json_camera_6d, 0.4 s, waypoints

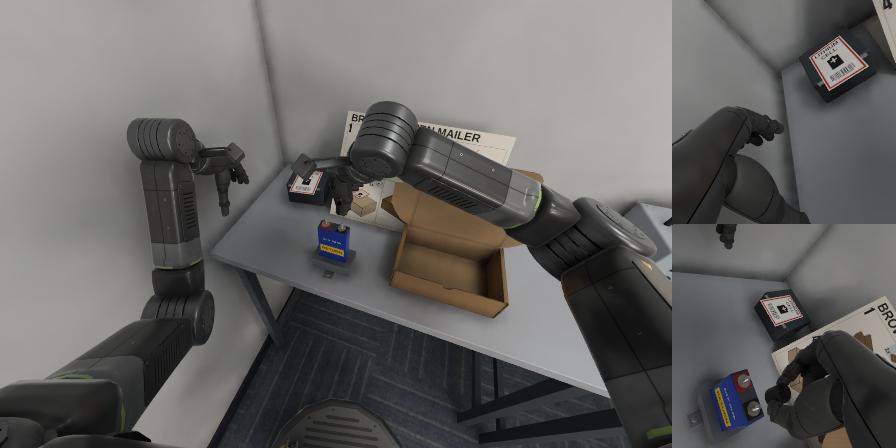R 11 -37 522, 0 68 73, -34 -69 64, 5, tips 15 34 124, 16 63 125, 6 45 63, -10 43 56, -22 42 51. L -244 -71 611, 0 69 73, -11 72 -68, 96, tips 15 12 123, 21 -106 124, 4 -106 125, -13 -107 122, -28 -104 102. Base. Camera 562, 0 -68 -73
{"right": {"position": [0.011, -0.037, 0.522], "rotation": [-0.940, 0.251, -0.230, -0.341, -0.685, 0.644], "gripper": 0.005, "thumb": [0.015, 0.034, 0.124], "index": [0.016, 0.063, 0.125], "middle": [0.006, 0.045, 0.063], "ring": [-0.010, 0.043, 0.056], "little": [-0.022, 0.042, 0.051]}, "left": {"position": [-0.244, -0.071, 0.611], "rotation": [0.993, 0.082, -0.080, -0.114, 0.724, -0.681], "gripper": 0.096, "thumb": [0.015, 0.012, 0.123], "index": [0.021, -0.106, 0.124], "middle": [0.004, -0.106, 0.125], "ring": [-0.013, -0.107, 0.122], "little": [-0.028, -0.104, 0.102]}, "base": [0.000, 0.000, 0.000]}

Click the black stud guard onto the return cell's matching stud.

{"right": {"position": [0.012, -0.033, 0.525], "rotation": [-0.940, 0.251, -0.230, -0.340, -0.685, 0.644], "gripper": 0.000, "thumb": [0.016, 0.044, 0.121], "index": [0.017, 0.053, 0.122], "middle": [0.006, 0.045, 0.062], "ring": [-0.010, 0.043, 0.056], "little": [-0.021, 0.041, 0.052]}, "left": {"position": [-0.244, -0.071, 0.611], "rotation": [0.993, 0.083, -0.079, -0.114, 0.724, -0.680], "gripper": 0.096, "thumb": [0.015, 0.012, 0.123], "index": [0.021, -0.106, 0.124], "middle": [0.004, -0.106, 0.125], "ring": [-0.013, -0.107, 0.122], "little": [-0.028, -0.104, 0.102]}, "base": [0.000, 0.000, 0.000]}
